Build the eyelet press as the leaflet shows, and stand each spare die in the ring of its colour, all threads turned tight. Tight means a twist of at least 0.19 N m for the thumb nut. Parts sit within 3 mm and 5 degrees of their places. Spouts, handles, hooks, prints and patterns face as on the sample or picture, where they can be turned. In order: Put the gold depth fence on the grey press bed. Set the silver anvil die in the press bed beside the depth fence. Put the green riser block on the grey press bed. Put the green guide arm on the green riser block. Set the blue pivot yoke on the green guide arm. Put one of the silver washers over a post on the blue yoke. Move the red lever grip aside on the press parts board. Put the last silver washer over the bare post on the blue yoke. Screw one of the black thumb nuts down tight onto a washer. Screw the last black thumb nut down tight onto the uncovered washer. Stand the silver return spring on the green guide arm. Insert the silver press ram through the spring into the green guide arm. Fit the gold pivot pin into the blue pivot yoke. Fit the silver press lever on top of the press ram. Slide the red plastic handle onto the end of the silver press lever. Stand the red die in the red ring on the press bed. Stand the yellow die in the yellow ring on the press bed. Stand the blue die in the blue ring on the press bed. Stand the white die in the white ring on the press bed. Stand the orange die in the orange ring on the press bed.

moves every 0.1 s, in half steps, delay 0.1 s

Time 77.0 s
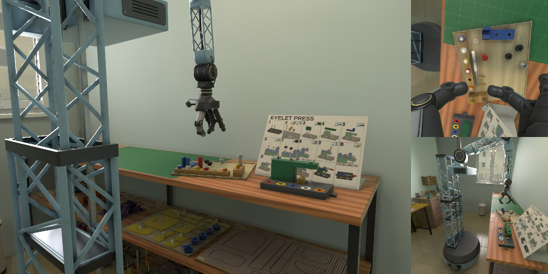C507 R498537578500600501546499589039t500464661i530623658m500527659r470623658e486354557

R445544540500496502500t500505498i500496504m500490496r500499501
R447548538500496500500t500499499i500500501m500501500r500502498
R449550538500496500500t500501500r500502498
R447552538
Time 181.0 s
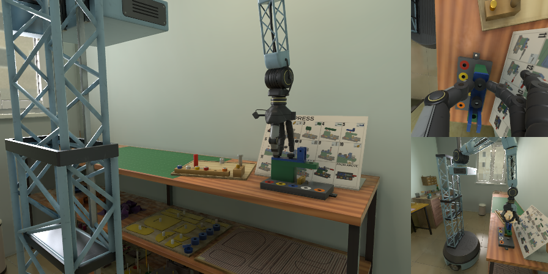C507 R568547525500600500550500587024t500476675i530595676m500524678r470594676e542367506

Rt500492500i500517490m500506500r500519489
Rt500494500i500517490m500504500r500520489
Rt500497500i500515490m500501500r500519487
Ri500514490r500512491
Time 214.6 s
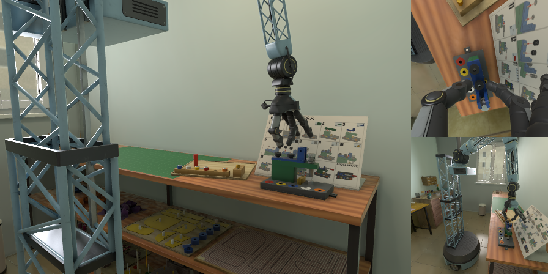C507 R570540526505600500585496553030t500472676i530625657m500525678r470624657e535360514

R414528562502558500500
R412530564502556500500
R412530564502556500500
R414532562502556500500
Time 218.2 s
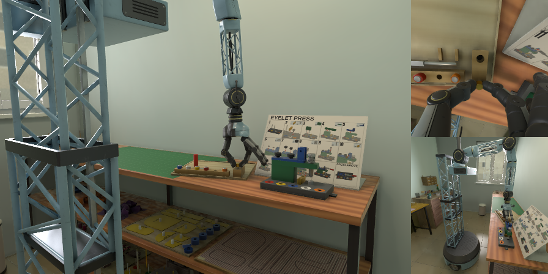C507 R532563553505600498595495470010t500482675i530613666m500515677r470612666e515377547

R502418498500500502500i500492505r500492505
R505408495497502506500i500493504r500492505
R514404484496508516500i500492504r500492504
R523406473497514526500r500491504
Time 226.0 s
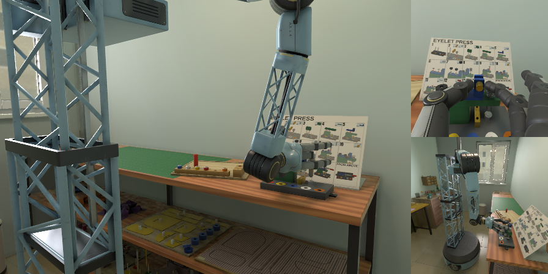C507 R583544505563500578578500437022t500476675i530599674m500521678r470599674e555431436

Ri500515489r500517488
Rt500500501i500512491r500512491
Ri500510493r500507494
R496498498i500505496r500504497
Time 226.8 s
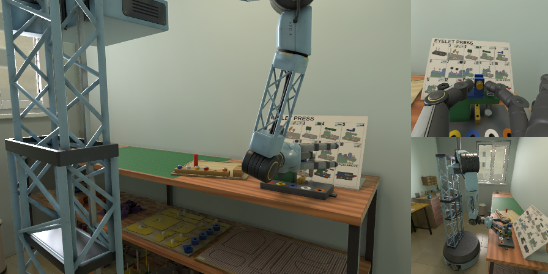C507 R581544504563500577577500437022t500476676i530625657m500522678r470624657e554430435

R471448492496492504500e513434508
R464442514489482507500e516414522
R453446539480472512500e518392552
R443458554474464515500
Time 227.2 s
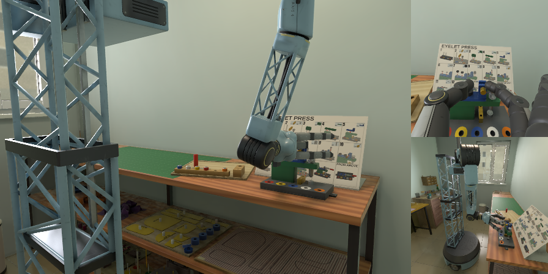C507 R575534502559505581581500441022t500476676i530625657m500522678r470624657e557418436

R436468567470458515500
R431478572466456514500
R429486572464454512500
R429490574463454510500
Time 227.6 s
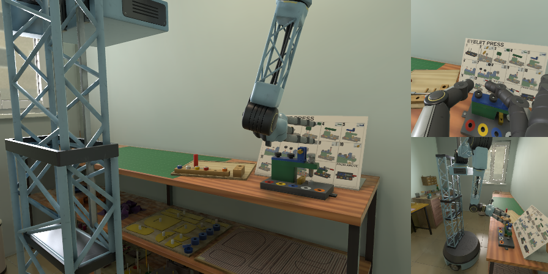C507 R559527517530531590595500469022t500476676i530625657m500522678r470624657e558389460

R429494574463454506500
R429496576461454503500e457414644
R429496576462454500500
R430496578462456496500
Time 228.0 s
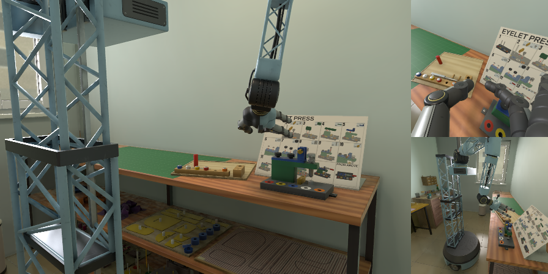C507 R544527531500554584600499501022t500476676i530625657m500522678r470624657e550372488

R429496576462456494500e440426602
R431496574463458492500e445430570
R433496571465460490500e438436577
R433498571467460488500
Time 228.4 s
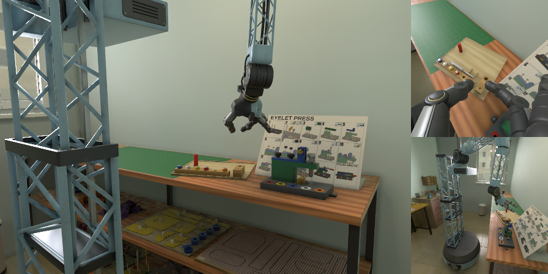C507 R530527545482572567596498528022t500476676i530625657m500522678r470624657e542361502

R433504571470460484500
R435514569470460482500
R441530559470460480500
R447548554472458479500e429514592
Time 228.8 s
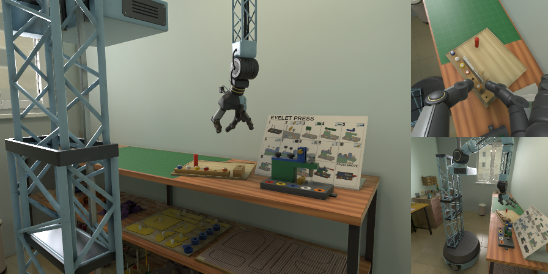C507 R516528558474587543584498555022t500476676i530625657m500522678r470624657e525353523

R450564550473458475500e446536578
R454574545475458473500e451550575
R457576541479460473500e442556580
R462572536483466474500
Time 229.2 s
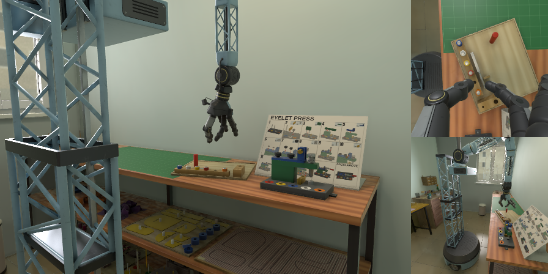C507 R506541568480596518563498578022t500476676i530625657m500522678r470624657e513359541

R464566534487470474500
R471564527491472477500
R475564523492476481500
R484552514495484487500
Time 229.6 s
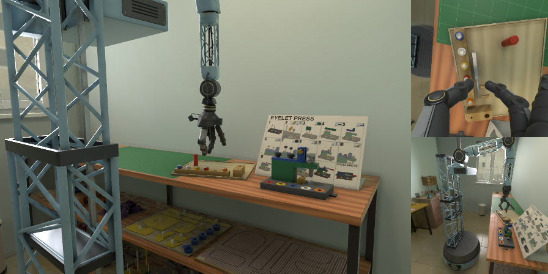C507 R499557575496600504540498592022t500476676i530625657m500522678r470624657e494375561

R491534509497492494500
R500516500
hold
hold
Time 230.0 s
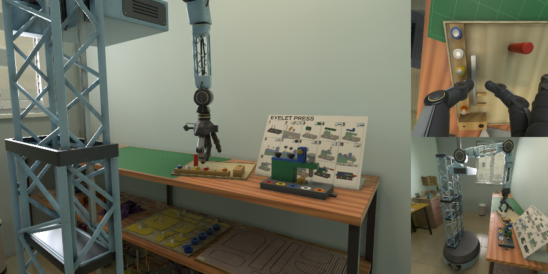C507 R497564577500600502535498594022t500476676i530625657m500522678r470624657e490379564

hold
R500508500
R500516500
R500524500
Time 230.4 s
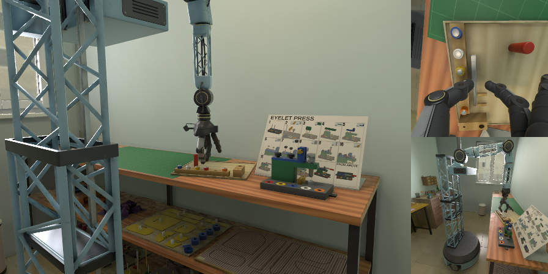C507 R497565577500600502535498594022t500476676i530625657m500522678r470624657e491381564

R500526500
R500524500e527524489
R500518500e525518489
R502512498500502498500e515512494
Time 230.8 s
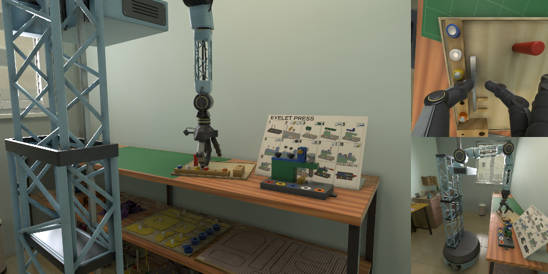C507 R497570577500600502535498594022t500476676i530625657m500522678r470624657e495386563

R502506502502504498500e502506500
R501504506502506500500e496504504
R503504510502510500500t500498500e489504507
R505502513500514500500
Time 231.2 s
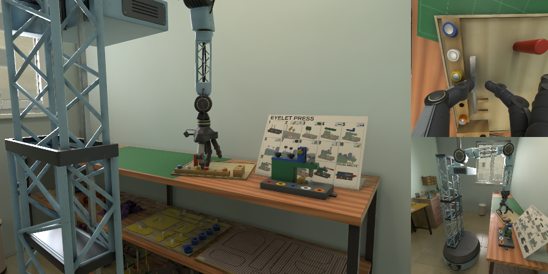C507 R497571577501600502538498592022t500477676i530625657m500522678r470624657e493386564

R507502513500514500500
R505504513500514500500e476508513
R507504511500514500500e468506516
R505502513502512500500e470504515
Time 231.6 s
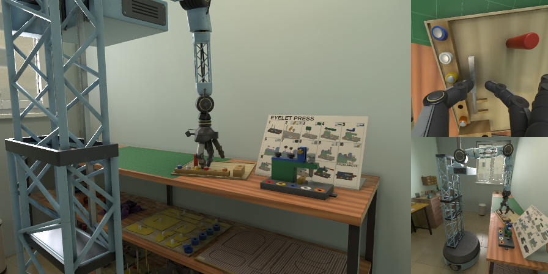C507 R498571579501600502546498589023t500475676i530625657m500522678r470624657e489387566

R503504512502510498500e481506510
R502502504t500500501e498504502
R500502500e515502494
R498502496t500500501e528498487
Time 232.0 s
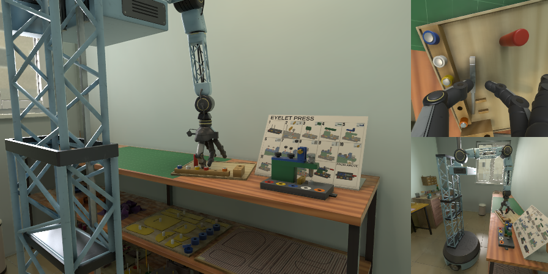C507 R499571581501600502552498585023t500475675i530625657m500522678r470624657e483387569

R496500496e528498487
Re521498490
R500500500e511500495
Rt500498501e506500497
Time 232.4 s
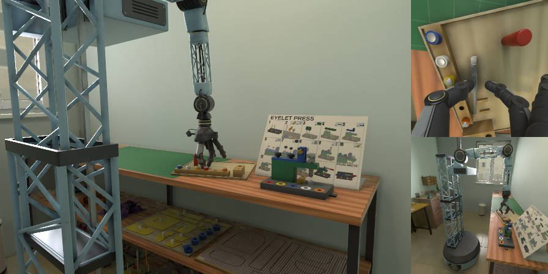C507 R498571580502600502552497585021t500477676i530625657m500522678r470624657e486387567

Re506500497
Rt500498501e504500498
Re504502498
hold
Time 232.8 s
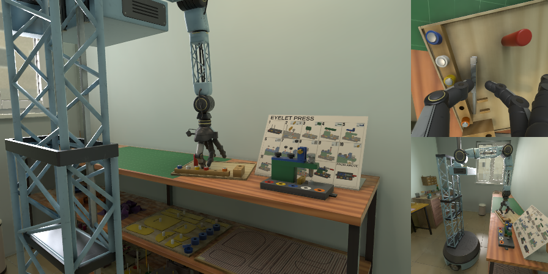C507 R498571580501600502552497585022t500476676i530625657m500522678r470624657e486387567

hold
Rt500498500
hold
R504502504500504500500
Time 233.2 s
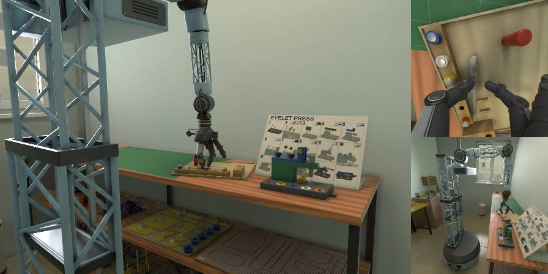C507 R498571580501600502552497585022t500476676i530625657m500522678r470624657e486387567

R505500507500506500500
R505500511500506500500
R507500509500506500500
R505498507500504500500
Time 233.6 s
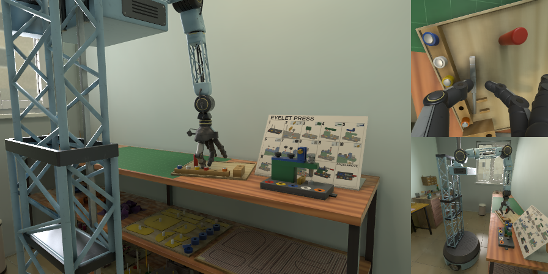C507 R499571581501600502555498583023t500475676i530625657m500522678r470624657e480388570

R502496502
R500496500
R502494500t500501500
hold
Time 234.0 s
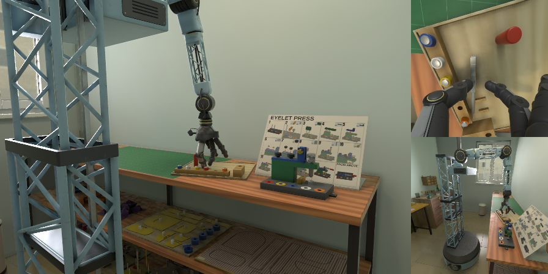C507 R500570582501600502557498582024t500474676i530625657m500522678r470624657e477387571

hold
Rt500501500
hold
Re504500498
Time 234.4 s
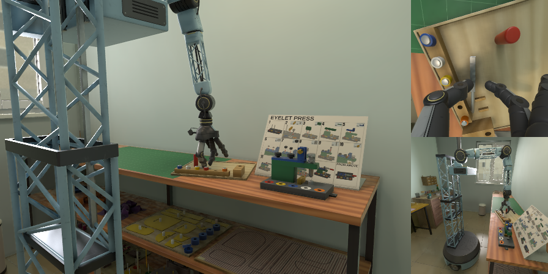C507 R500570582501600502557498582023t500475676i530625657m500522678r470624657e477387571

R498500498502500498500e523496491
R497500492504498498500t500501500e540490483
R492502479m500499500e500500500
R492502479504496498500t500506498i500498502m500491497r500497503e424514529
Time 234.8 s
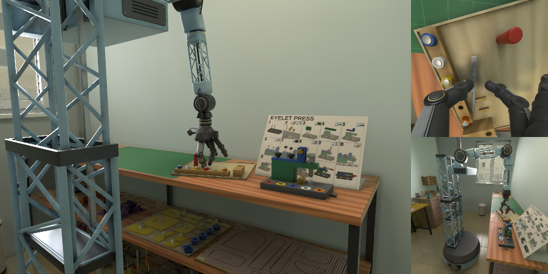C507 R499570580502600504556496583022t500476676i530625657m500522678r470624657e480386570

R493502491507496495500t500502500i500500499m500498500r500501500
R498504500505496495500t500505498i500499501m500494498r500499501
R504510496502498496500t500499501i500501499m500503502r500501499
R507512495i500504497
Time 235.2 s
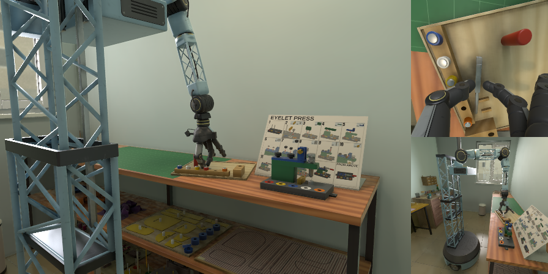C507 R498571578504600507554492584013t500480675i530622660m500517676r470624658e466390575

R498512500i500503497
R498510500
R500508498t500503500m500497500
R502504498t500505500m500495500
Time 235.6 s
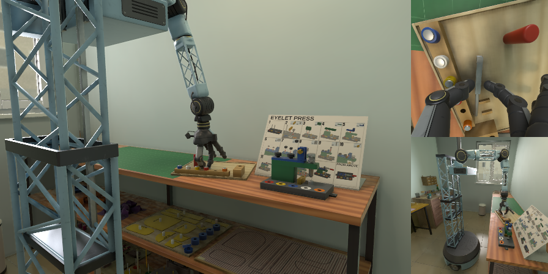C507 R499573578505600507554491584017t500478676i530625656m500519678r470624657e463393576

R500502500t500505500m500495500
R500502502t500501500m500495500
Rt500499500m500495500
R500502500t500507497i500497502m500489495r500498502
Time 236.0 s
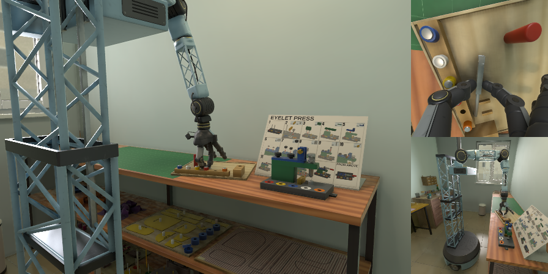C507 R499574578505600507554491584010t500481676i530625656m500514679r470624657e463394576

Rt500517493i500493506m500478489r500493506
Rt500525488i500493506m500468481
Ri500492506r500492506
R502496500t500523489i500492506m500468482r500492506
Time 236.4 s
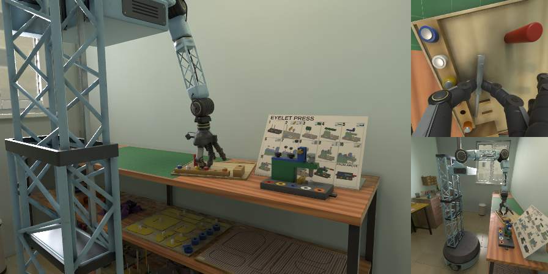C507 R499574578505600507554491584005t500484675i530619662m500512677r470618662e463394576

R502488500i500492506r500492506
R502476500i500492505r500492505
R506458499i500492505r500492505
R517436492i500492505r500492505e530434483
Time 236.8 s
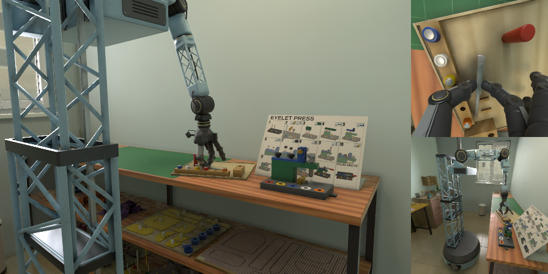C507 R499570578505600507554491584005t500484675i530608669m500512677r470607670e463389576

R530416483i500492505r500492505e541412475
R542402471i500492504r500492504e550404466
R549392461500502502500i500493503e554392456
R555386458e561388445
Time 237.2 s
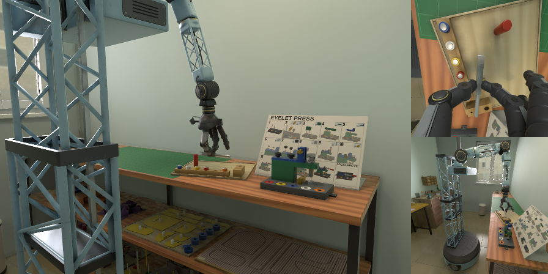C507 R506553574505600508554491584005t500484675i530599674m500512677r470599674e469375572

R558386454i500496502r500496501e562386435
R560396451498502500500e556398434
R567412445e545422443
R578436441
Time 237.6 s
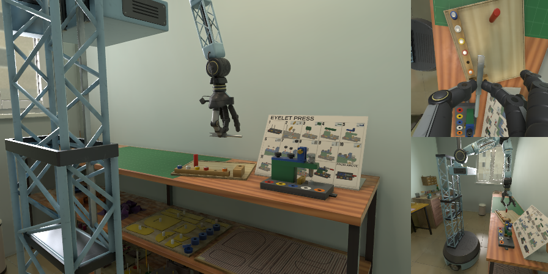C507 R520528563505600508555491583005t500484675i530594676m500513677r470594676e482349557

R589462432
R600484423e558500467
R604494420e562512469
R606498418498502500500e566518468
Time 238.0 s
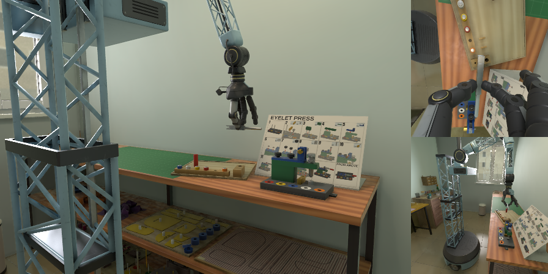C507 R537523550505600507555491583005t500484675i530594676m500512677r470594676e490346550

R606498420e568520466
R606498420e567522464
R606498420500502498500e565524461
R606500418e563528463
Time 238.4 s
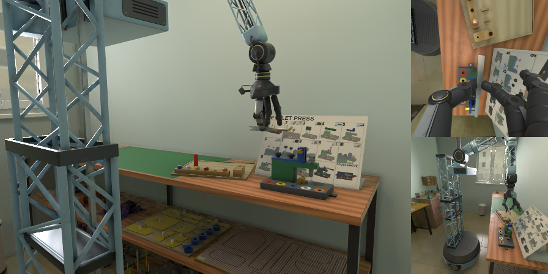C507 R560523533505600506556492583005t500484675i530594677m500512677r470594676e504350543

R606500418e563532461
R606500420e561536461
R606506420e561538457
R604512422500502498500e564546455
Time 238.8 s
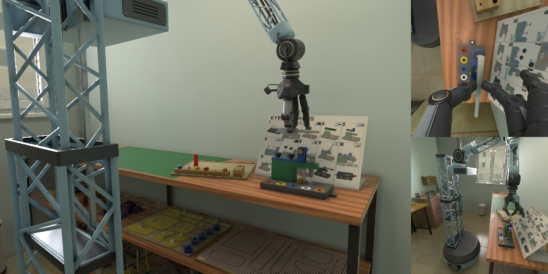C507 R585524514505600507556492582005t500484675i530594677m500513677r470594676e521359533

R602520421e564554453
R589530432e558558456
R569542448
R542552469
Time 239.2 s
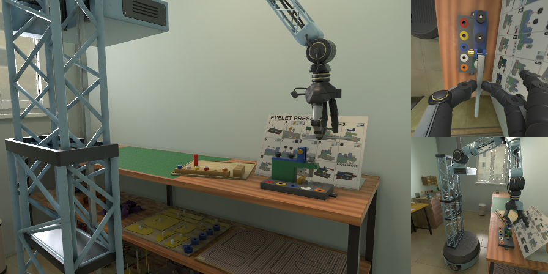C507 R602529501505600507557492582005t500484675i530594677m500513677r470594676e531368526

R518554488
R502546500
R496530504
R496514504
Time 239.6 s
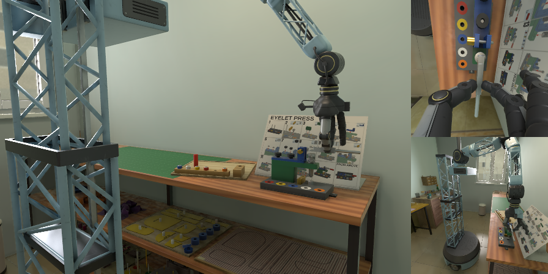C507 R606540498505600507557492582005t500484675i530594677m500513677r470594676e537378521

hold
hold
hold
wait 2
R496498504
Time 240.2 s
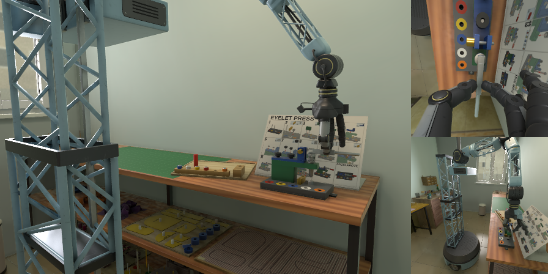C507 R605541499506600507557491582005t500484675i530594677m500513677r470594676e537379521

R491498507e495502509
R489500509
R489500507
R491498507
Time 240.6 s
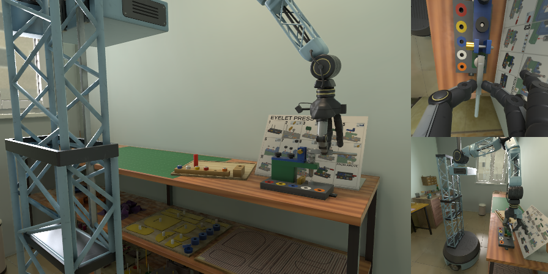C507 R603541500506600507557491582005t500484675i530594677m500513677r470594676e536379523

R491498505
R491498507
R491498507
R491498507500500502500
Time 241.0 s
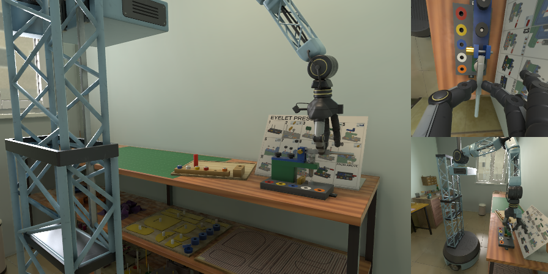C507 R602541501506600507557491582005t500484675i530594677m500513677r470594676e536378523

R489498507
R489498507
R491498507
R491498507
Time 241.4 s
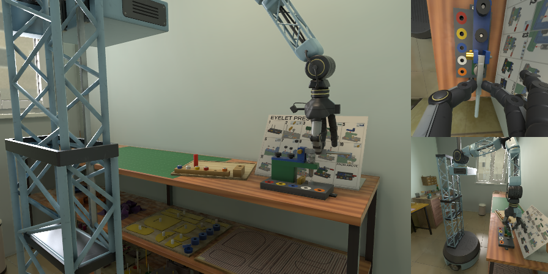C507 R600541503505600507557492582005t500484675i530594677m500512677r470594676e534378525

R491498507
R491498505
R494498503
hold
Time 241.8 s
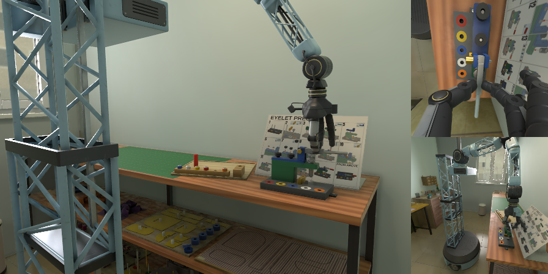C507 R598541504505600507557492582005t500484675i530594677m500512677r470594676e534377525

hold
Rt500520491m500470484
Rt500509497m500486494
Rt500499500m500499500
Rm500501500
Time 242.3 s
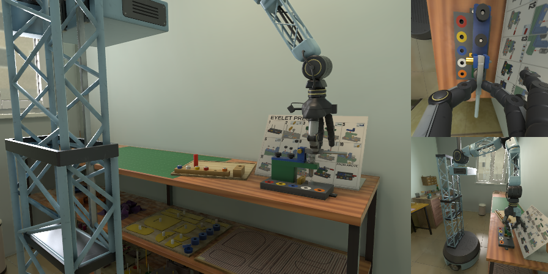C507 R598541504505600507557492582007t500483676i530594677m500513678r470594676e534377525

hold
Rt500500499m500500499
Rt500498499i500504498m500502499r500504498
Rt500495500i500509496m500506500r500509496
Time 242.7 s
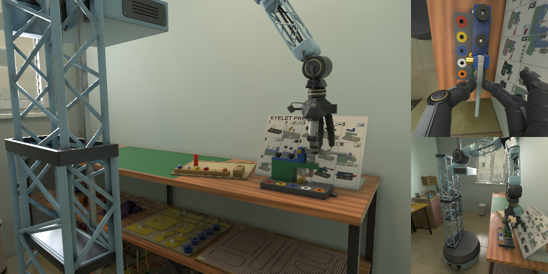C507 R598541504505600507557492582011t500481675i530595676m500515678r470595676e534377525

Rt500494500i500518490m500507500r500519490
Rt500496501i500519489m500504501r500517490
R500496500t500499500i500516489r500515490
R500488500i500513490r500512491
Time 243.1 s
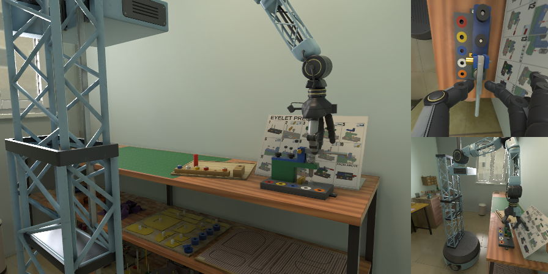C507 R598541504505600507557492582021t500476676i530615665m500521678r470614665e534376525

R496478504502500500500i500509493
R489466509502500502500i500506495r500507495e487474509
R473456523505500507500t500497501m500504500r500504497e480466514
R453456543509502513500t500493501i500501499m500507500
